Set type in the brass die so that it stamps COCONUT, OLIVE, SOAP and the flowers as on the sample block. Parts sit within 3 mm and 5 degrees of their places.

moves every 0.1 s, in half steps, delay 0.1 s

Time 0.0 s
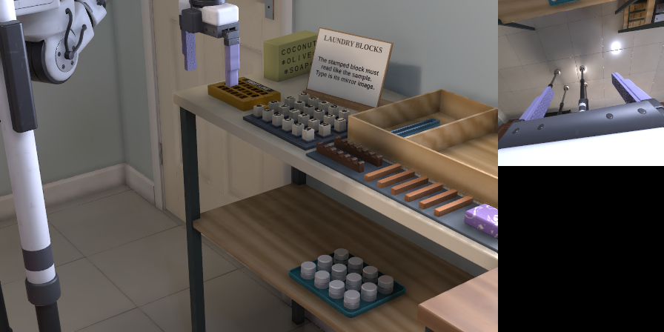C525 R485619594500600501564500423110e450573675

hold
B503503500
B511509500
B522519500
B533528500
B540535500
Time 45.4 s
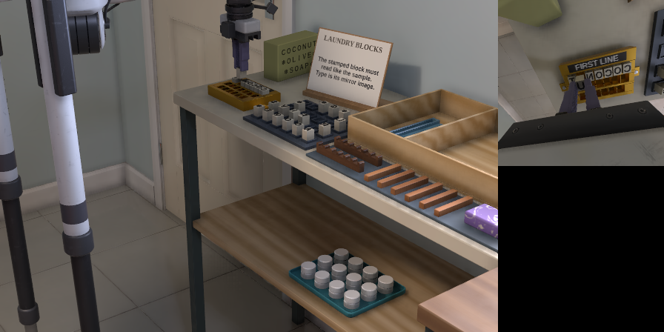C525 R493663741500600500558500418015e404612734

R499524499
R501522499
R500518500
R500514500500500500510
R500508500500500500508
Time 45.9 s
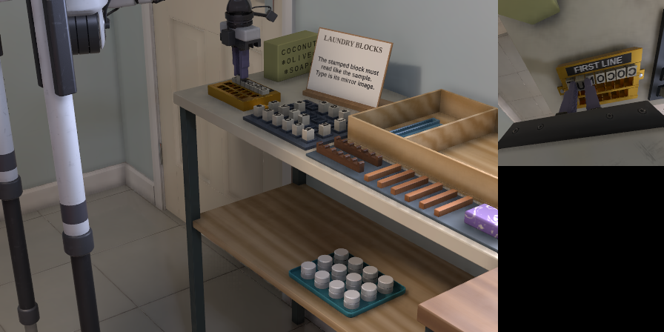C525 R493668741500600500559500419015e404614734

R500504500
hold
hold
hold
R500498500
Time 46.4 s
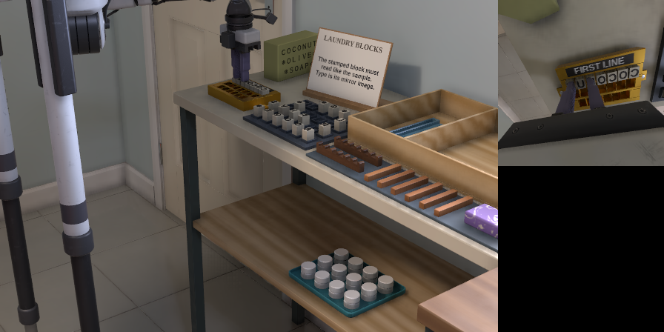C525 R493669741500600500559500419023e404615734

R500484500
R501468499
R509466492
R522476482
R542488462
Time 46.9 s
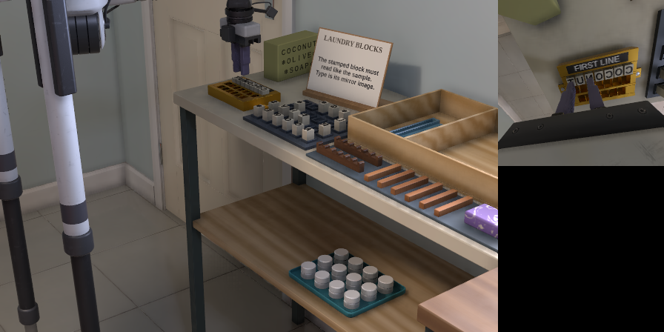C525 R494664740500600500559500419023e404612734

R560496444
R581500427
R591500418
R597500412e606504492
R595500411
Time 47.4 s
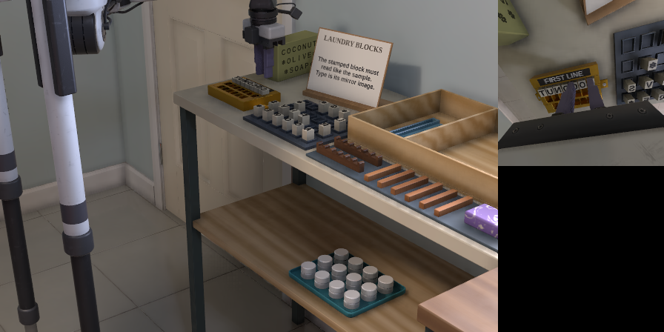C525 R510663726500600500559500419023e421611735

R597502412
R595504413
R586506421499502499500
R572508433
R550512453
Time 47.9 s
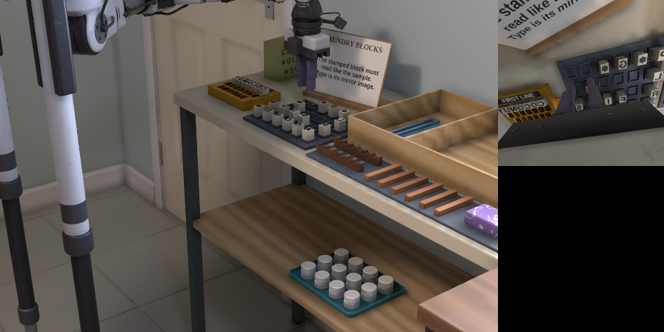C525 R534663704500600500558500419023e448611729

R532516470
R515512486
hold
hold
hold
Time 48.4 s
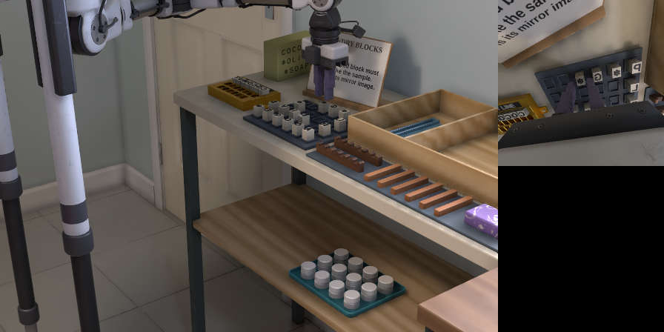C525 R542666697500600500558500419023e457612725

hold
R501510501
R501520501
R500526503501500501500
R500520503501500501477
R500512500
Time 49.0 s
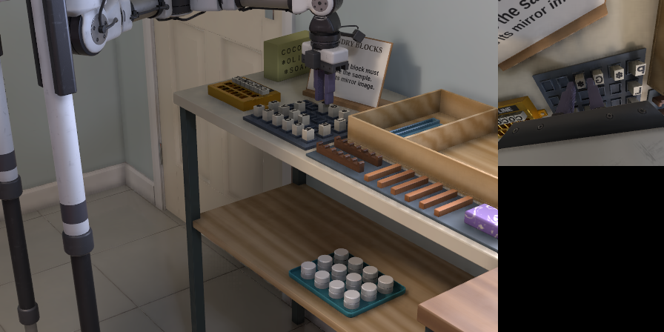C525 R542669697500600500558500418023e457613725

R500504500
hold
hold
hold
R500496500
R500476500
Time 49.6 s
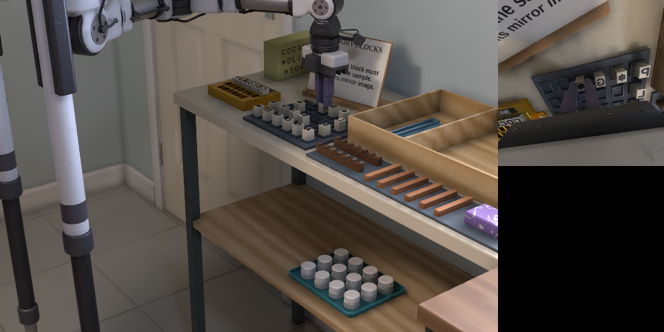C525 R542671697500600500558500418015e457614725

R497456500
R485446508
R467452516e467486516
R437470532
R411490546
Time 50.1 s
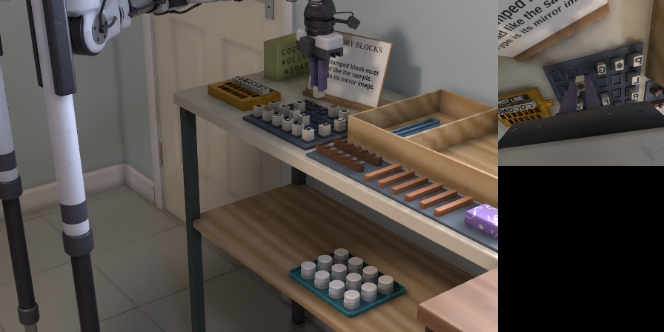C525 R538660699500600500558500418015e454609727

R394498556
R389502556
R390506555
R398512551
R422514540
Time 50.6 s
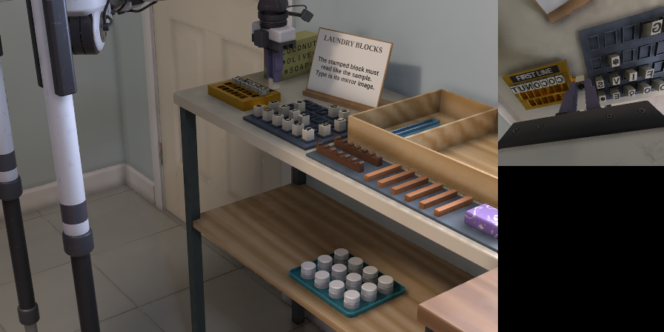C525 R511660713501600500558500418015e427610734

R449514527
R475510513
hold
hold
hold
R501510501
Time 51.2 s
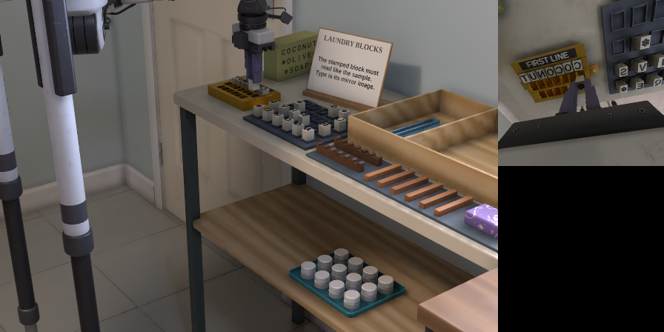C525 R502663717500600500558500418015e414612735

R503520503e497518500
R503524503
R501522501
R500524500
R499526499500498500510
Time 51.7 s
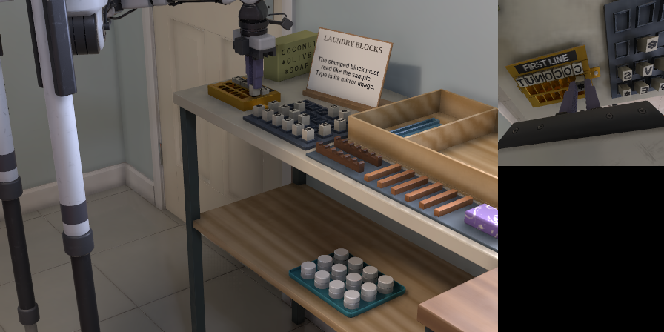C525 R502667718500600500558500418015e414614735

R500520500500498500508
hold
hold
R500496500
R500484500
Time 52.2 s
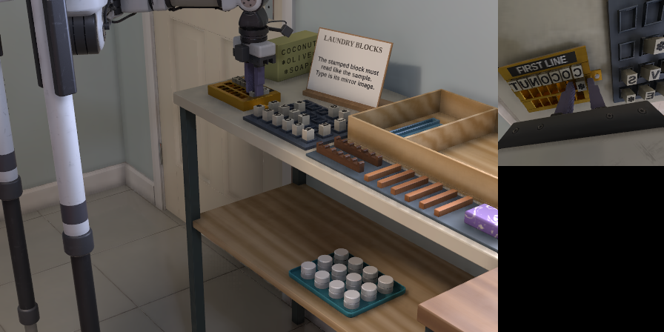C525 R502671718500600500559500419025e414616735

R501468499
R508460491
R519464479
R540478458
R559492440
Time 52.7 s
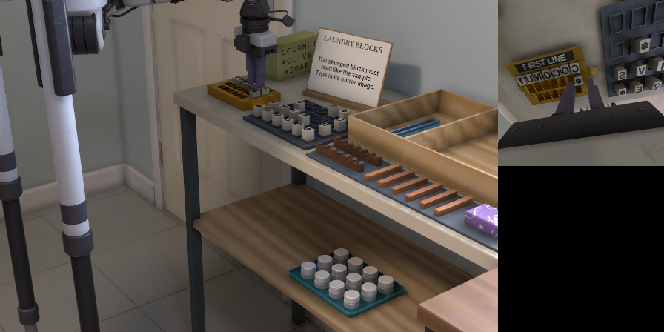C525 R504664716500600500559500419023e417612735

R576500420
R587500408e612502482
R593500401
R595500402
R593502404
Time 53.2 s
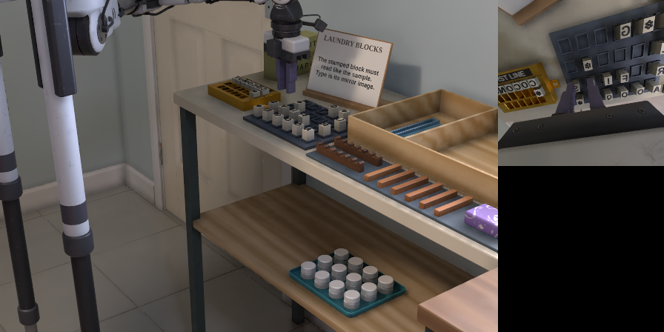C525 R523662696500600500559500419023e441611732

R592504405
R583506413
R571508426500502497500
R548514449
R531516468
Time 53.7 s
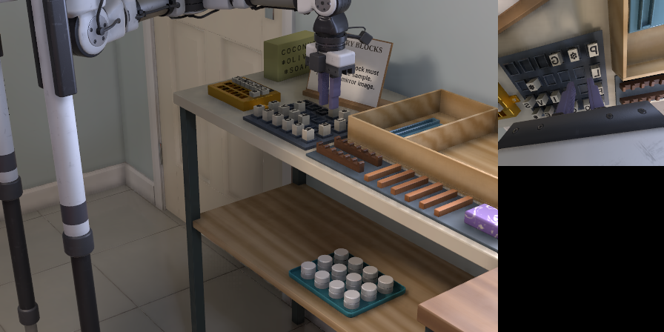C525 R545664674500600500558500419023e468610719

R515512486
hold
hold
hold
hold
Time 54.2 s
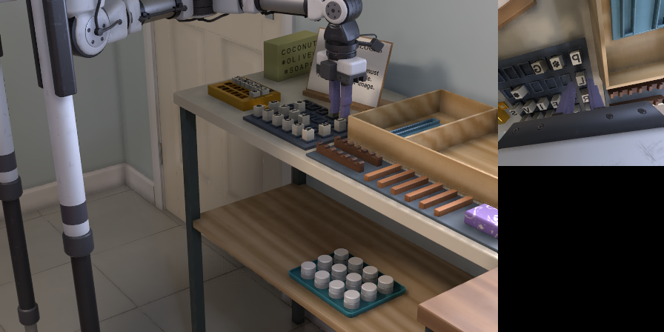C525 R549666669500600500558500418023e472611716

R501510501
R501520501
R501524501
R501520501500500500477
R500512500
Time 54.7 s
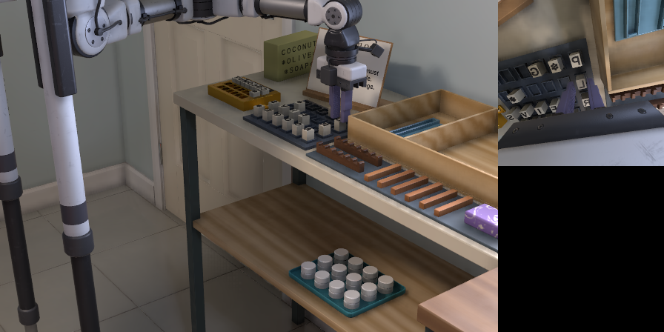C525 R549670670500600500558500418023e472613716

hold
hold
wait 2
R500496500
R500476500e500496500
R499456501
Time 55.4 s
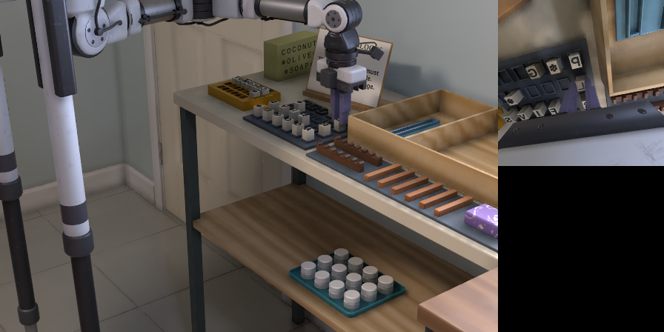C525 R549670670500600500558500418015e472613716

R493448507
R484452518
R465470536
R449488554
R431500575
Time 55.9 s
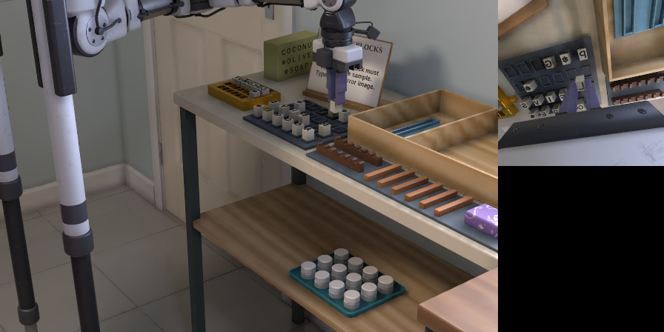C525 R546660673501600500558500418015e468609719

R419500589
R409500596
R408500598e388510542
R408502598
R408502598
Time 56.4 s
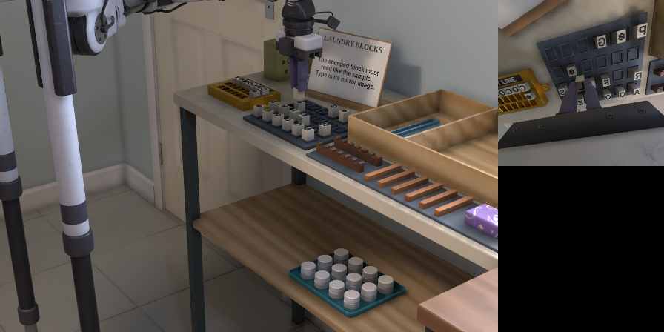C525 R525660695501600500558499418015e443610731

R408502598
R411504595
R424506583
R438508568
R457512545
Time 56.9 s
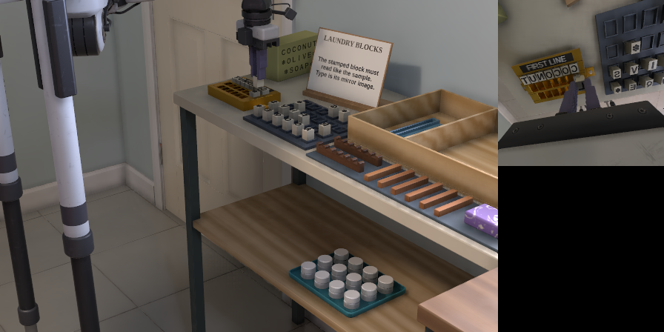C525 R503660719501600500558499418015e415611735

R473512530e473512497
R488508513
R496504504
hold
hold
